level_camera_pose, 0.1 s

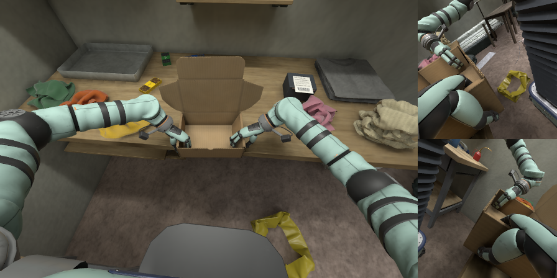R 120 547 334, -16 97 -21, -99 -15 5, 22, tips 12 34 103, 18 68 105, 4 70 105. L -110 558 324, -3 97 -24, -100 -1 9, 3, tips 11 -28 104, 14 -44 103, 3 -43 104. Base. Head 6 49. Camera 1373, -1 83 56, 100 1 0
R530637333484597479401485505022t500500500i500500500m500500500 L472640331497597476400499509003t500500500i500500500m500500500 B500500500 E500500

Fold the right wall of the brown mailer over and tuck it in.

R529637333499598478400500502008t504521490i500488498m500498500 L473641331497597475400499509000t502473488i502512494m500502500
